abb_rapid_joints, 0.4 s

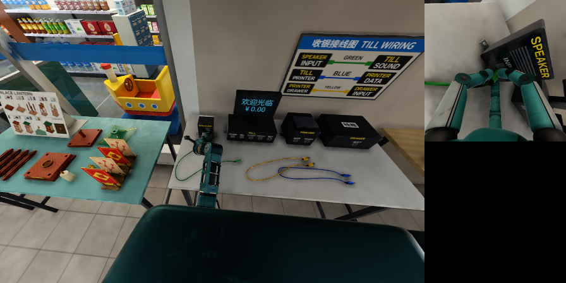R joints 92 26 86 37 -78 41, 128 -619 860, 1 -88 -48, -86 -25 44, 12, tips 0 -13 153, 12 7 153, -13 8 153. Torso joints 595. Base. Head -85 50. Camera 37 -77 1488, 6 -64 -77, -100 -9 0
MoveAbsJ [92.2,25.6,85.9,36.8,-77.7,41.1], vmax, fine, tool0;
g_MoveTo 12.0;
Set_thumb [0.0,-13.2,152.8];
Set_index [12.3,7.1,153.1];
Set_middle [-13.4,7.7,153.0];
Set_torso [594.9];
Set_base [0.0,0.0,0.0];
Set_head [-85.0,49.9];

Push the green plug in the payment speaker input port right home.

MoveAbsJ [92.3,26.2,85.4,36.8,-77.9,41.1], vmax, fine, tool0;
g_MoveTo 0.0;
Set_thumb [0.0,5.3,142.3];
Set_index [-10.5,-6.3,136.5];
Set_middle [9.3,-5.7,137.1];
Set_head [-84.9,49.9];
